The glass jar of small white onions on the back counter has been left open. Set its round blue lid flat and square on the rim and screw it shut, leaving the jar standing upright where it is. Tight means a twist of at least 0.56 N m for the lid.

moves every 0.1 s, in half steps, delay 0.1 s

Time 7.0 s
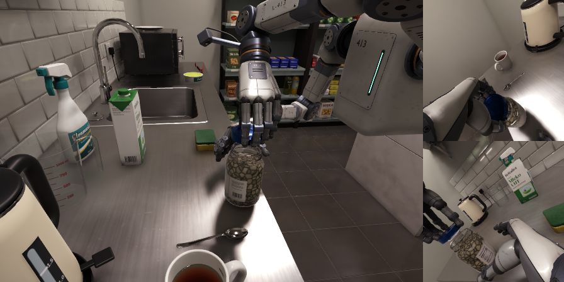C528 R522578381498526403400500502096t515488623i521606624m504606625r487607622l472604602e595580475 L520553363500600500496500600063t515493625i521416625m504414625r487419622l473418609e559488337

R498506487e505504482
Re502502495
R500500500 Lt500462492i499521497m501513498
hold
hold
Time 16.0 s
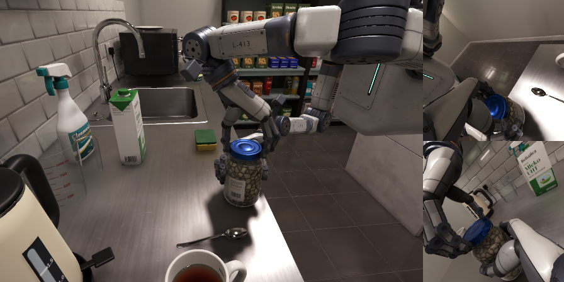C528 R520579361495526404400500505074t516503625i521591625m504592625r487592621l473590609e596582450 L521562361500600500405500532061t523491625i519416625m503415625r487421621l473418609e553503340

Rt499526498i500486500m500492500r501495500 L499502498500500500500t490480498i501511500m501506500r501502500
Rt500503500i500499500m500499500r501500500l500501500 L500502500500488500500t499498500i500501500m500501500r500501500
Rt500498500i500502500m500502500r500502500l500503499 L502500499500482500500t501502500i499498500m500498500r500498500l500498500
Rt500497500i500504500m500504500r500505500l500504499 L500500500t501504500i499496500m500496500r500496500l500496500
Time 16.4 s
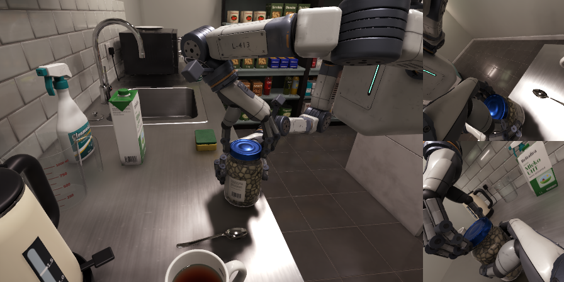C528 R520579361496526404400500505076t516501624i521592625m504593625r488592622l473590609e596582450 L521562360500600500403500525063t522493625i520415626m503414626r487420621l473418609e553504339

Rt500492500i500509500m500510500r500510500l500508497 Lt499509500i500491500m500491500r501489500l500488498
Rt500487498i500511499m500513500r500512500l500509496 Lt496515499i501487500m501484499r501481500l500485496
R501500506t500488497i500507499m500510500r500510500l499509495 L500496500t494511499m501490499e498490505
R501498520t500495499i500505499m500504500l499507496 L501486502t495505500m501496500r500491500e503480505
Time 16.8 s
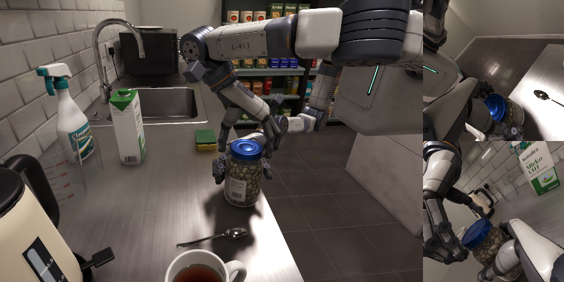C528 R520579361498526403400500503096t516490623i521602625m504604625r488604622l473599605e594582452 L521562360500600500403500523087t520504625i520403626m503401625r488404622l472404606e553504339

R502496541 L501470502t496500500i501499500l500498499e503470507
R502494565 L500454500e506456513
R501494581 L500442500m500501500r500501500e509444520
R503492585t500501500 L501438502e512440525
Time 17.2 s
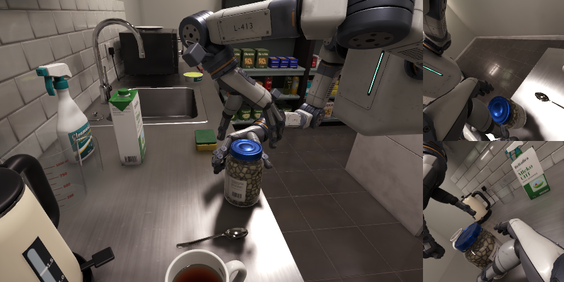C528 R521578372498526403400500503096t516487623i521606624m504606625r487607622l473601604e595582460 L521554360500600500403500523091t515506624i521401626m504400626r487399622l472401605e554497341

R502492574 L500444500e513446527
R503496552 L500460500e509460524
R499498531 L500478500e507478514
R500498513 Le503492505
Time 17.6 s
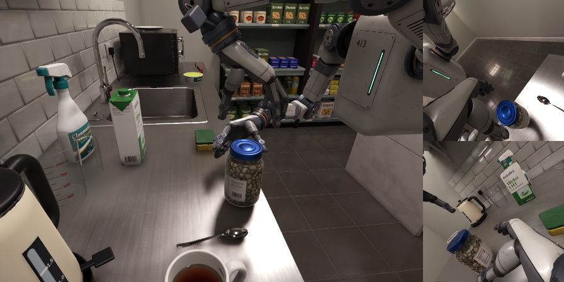C528 R521576386498526403400500503096t515488623i521606624m504606625r487607622l473601604e595579476 L521543361500600500403500523091t515506624i521401626m504401626r488400622l472401605e556486346

hold
L500500500
hold
hold
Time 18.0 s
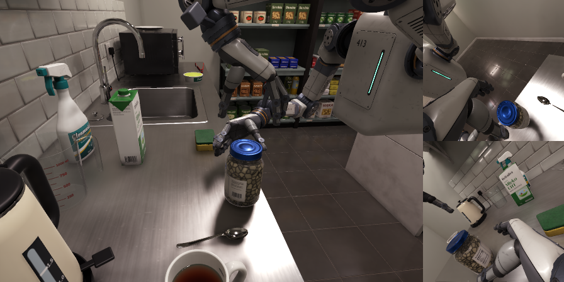C528 R521576387498526403400500502096t515488623i521606624m504606625r487607622l473601604e595579478 L521543361500600500403500523091t515506624i521401626m504401626r488400622l472401605e557485347

hold
hold
hold
hold
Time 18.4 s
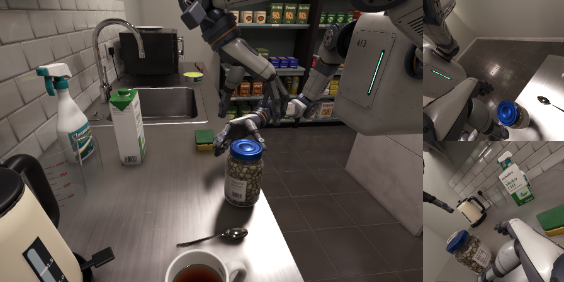C528 R521576387498526403400500502096t515488623i521606624m504606625r487607622l473601604e595579478 L521543361500600500403500523091t515506624i521401626m504401626r488400622l472401605e557485347

done
